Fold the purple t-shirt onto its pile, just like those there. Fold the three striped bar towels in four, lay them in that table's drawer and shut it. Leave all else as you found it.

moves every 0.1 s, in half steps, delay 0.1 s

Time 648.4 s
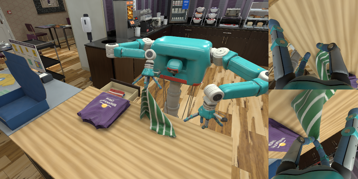C533 R517631447485589457468455417000t500496621i596500608m500509622r405500610e459583499 L590656386500600500485500401027t500521623i595500610m500480623r404500608e661596398

L435506504499488503500
L436506505498488504500
L436508505499488505500
L434512506498490508500
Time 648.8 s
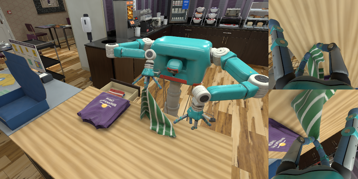C533 R517631447485589457468455417000t500496621i596500608m500509622r405500610e459583499 L575658386498600500494500400027t500521623i595500610m500480623r404500608e648600396

L437516507498490508500
L439516506499490505500
L442514509499490505500
L449514507497490506500
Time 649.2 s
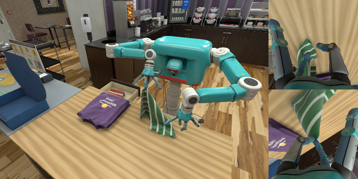C533 R517631447486589457468455417000t500496621i596500608m500509622r405500610e459583499 L561662388494600498501498400027t500521623i595500610m500480623r404500608e637604397

L462510506499492505500
L473506505
L486502504499498503500
hold
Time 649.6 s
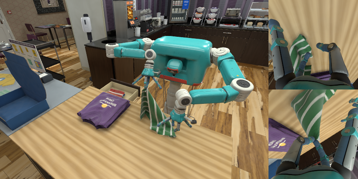C533 R517631447486589457468455417000t500496621i596500608m500509622r405500610e459583499 L555664388491600497505498400027t500521623i595500610m500480623r404500608e631605398

hold
hold
hold
R506488494 L503498494498502501500
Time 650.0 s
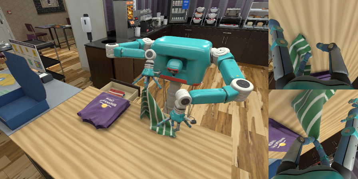C533 R517631447486589457468455417000t500496621i596500608m500509622r405500610e459583499 L555664388491600497506498400027t500521623i595500610m500480623r404500608e632605398

R512478486499496503500 L507496484498504501500
R517468478499492503500 L511496475496506500500
R520462474499490503500 L510496471496506500500
R521460473499490503500 L510498471497508502500
